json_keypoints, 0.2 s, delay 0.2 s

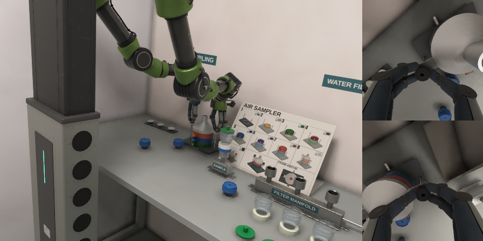R 619 -71 127, -3 -6 -100, -33 -94 7, 16, tips 0 -18 144, 12 14 146, -12 16 146. L 619 88 126, 4 6 -100, -62 -78 -7, 16, tips 0 18 144, 12 -15 146, -12 -15 146. Base. Camera -529 -871 582, 71 64 -30, 69 -72 9
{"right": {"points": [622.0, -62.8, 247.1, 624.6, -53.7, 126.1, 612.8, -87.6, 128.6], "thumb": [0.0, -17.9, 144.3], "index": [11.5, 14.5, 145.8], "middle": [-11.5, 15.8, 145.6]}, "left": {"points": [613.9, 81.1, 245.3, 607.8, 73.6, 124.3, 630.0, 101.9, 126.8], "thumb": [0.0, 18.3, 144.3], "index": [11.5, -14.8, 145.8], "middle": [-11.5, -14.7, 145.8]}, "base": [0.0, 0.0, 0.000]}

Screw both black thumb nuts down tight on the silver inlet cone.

{"right": {"points": [624.8, -68.0, 248.1, 628.7, -66.0, 127.7, 609.6, -75.6, 128.9], "thumb": [0.0, -3.2, 138.6], "index": [11.5, 4.6, 141.9], "middle": [-11.5, 6.2, 141.8]}, "left": {"points": [610.7, 86.4, 245.9, 606.9, 86.4, 125.5, 628.0, 89.2, 126.7], "thumb": [0.0, 3.4, 138.7], "index": [11.5, -4.8, 141.9], "middle": [-11.5, -4.7, 142.0]}, "base": [-0.1, 0.0, 0.000]}
